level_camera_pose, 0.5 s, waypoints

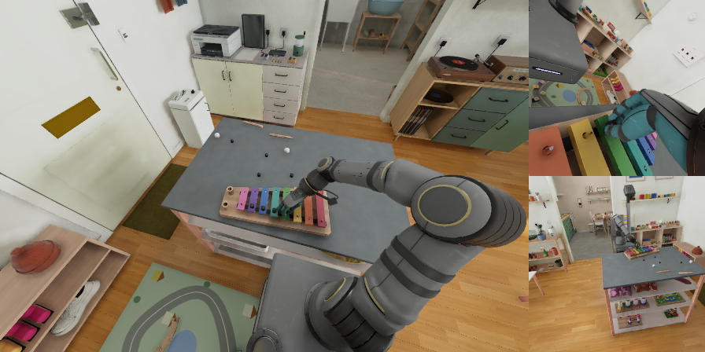R 75 590 286, -15 99 -5, -92 -16 -36, 8, tips 13 30 105, 17 50 105, 4 52 105. Base. Head 15 52. Camera 664, -1 79 61, 100 1 0
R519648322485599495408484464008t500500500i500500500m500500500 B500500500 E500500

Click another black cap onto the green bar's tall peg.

R519648322486599494408485463000t501510497i500495498m500495498 E499500
